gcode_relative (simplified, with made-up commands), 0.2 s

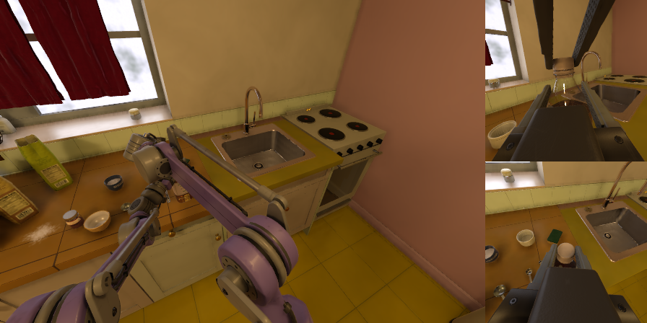R 718 -73 274, 74 -35 -57, -43 -90 0, 35. L 726 -80 218, 74 -65 17, -66 -76 0, 62. Camera 34 -40 698, 70 -36 -61, -46 -89 0

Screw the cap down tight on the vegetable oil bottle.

T1 G91 G1 X0.4 Y0.2 Z-0.2 A-0.3 B-0.4 C-8.1 S25.5
T2 G91 G1 X0.0 Y0.0 Z0.0 A0.0 B0.0 C0.0 S56.3
